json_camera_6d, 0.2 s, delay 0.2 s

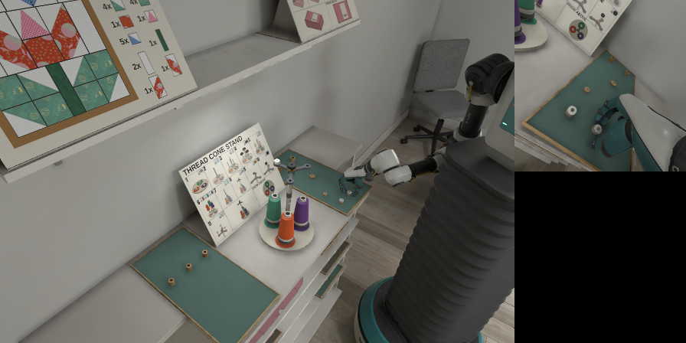R 380 82 1408, -1 80 60, -79 -38 49, 28, tips 15 25 125, 24 68 125, 6 68 125, -10 40 66, -21 39 60. Base. Camera 941, 1 -80 -61
{"arm": {"position": [0.380, 0.082, 1.408], "rotation": [-0.617, 0.469, -0.631, -0.787, -0.381, 0.486], "gripper": 0.028, "thumb": [0.015, 0.025, 0.125], "index": [0.024, 0.068, 0.125], "middle": [0.006, 0.068, 0.125], "ring": [-0.010, 0.040, 0.066], "little": [-0.021, 0.039, 0.060]}, "base": [0.000, 0.000, 0.000]}

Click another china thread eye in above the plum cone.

{"arm": {"position": [0.380, 0.082, 1.408], "rotation": [-0.617, 0.470, -0.632, -0.787, -0.381, 0.485], "gripper": 0.016, "thumb": [0.015, 0.032, 0.125], "index": [0.024, 0.064, 0.125], "middle": [0.006, 0.062, 0.125], "ring": [-0.010, 0.040, 0.066], "little": [-0.021, 0.039, 0.060]}, "base": [0.000, 0.000, 0.000]}
